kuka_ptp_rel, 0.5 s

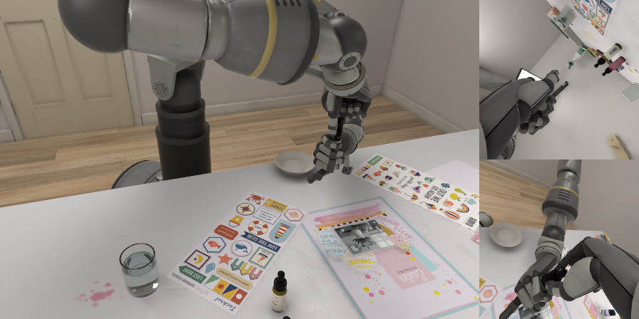R joints 95 57 -99 107 110 -50 -43, 514 -148 983, -2 -1 -100, 13 99 -1, 8, tips 14 25 105, 13 53 105, 6 38 53, -8 34 48, -18 35 43. L joints 71 10 -111 67 -136 -45 114, 548 -196 921, 64 -76 12, 77 63 -10, 0, tips 45 -84 65, 20 -39 47, 4 -28 51, -10 -27 50, -24 -36 60. Torso joints 262. Camera 635 -760 1293, -40 74 -54, 88 48 0

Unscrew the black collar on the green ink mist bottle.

R: PTP_REL {A1 -2.16, A2 -14.91, A3 4.55, A4 -19.33, A5 10.90, A6 -35.71, A7 -52.26}
R: GRIP(0.0)
R: SET_thumb({thumb_x -1.2, thumb_y -0.5, thumb_z -0.8})
R: SET_little({little_x -0.3, little_y 0.9, little_z -0.9})
L: PTP_REL {A1 0.20, A2 0.21, A3 0.12, A4 0.50, A5 0.05, A6 0.27, A7 -0.17}
SET_torso({t1 -1.1})
